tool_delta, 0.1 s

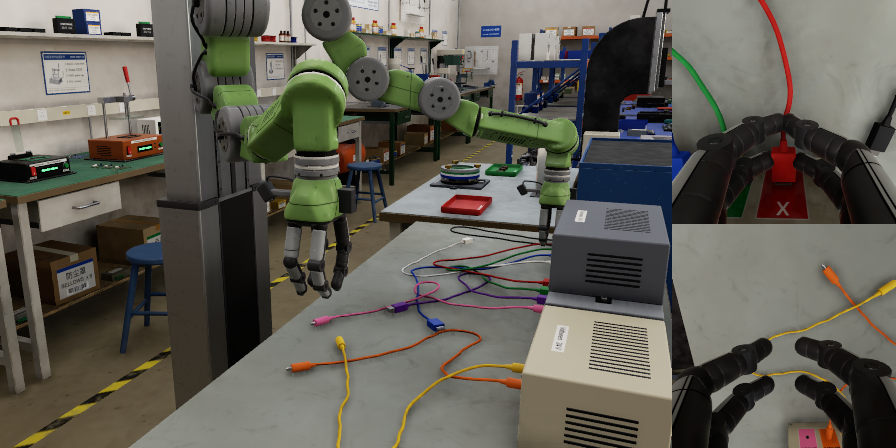R -28 296 817, 0 100 0, 41 0 91, 18, tips 18 -17 147, 18 17 147, -18 17 147, -18 -17 147. L 525 438 1487, -2 100 -2, 43 3 90, 0, tips 18 4 147, 18 -6 147, -18 -15 146, -18 16 145. Base. Camera 487, 0 25 97, 100 2 0

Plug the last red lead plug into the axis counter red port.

R500500500500500500499t500499500i500501500m500500500r500500500 L493500498500499500500t500469477i500543465m500543472r500458473 B500500500
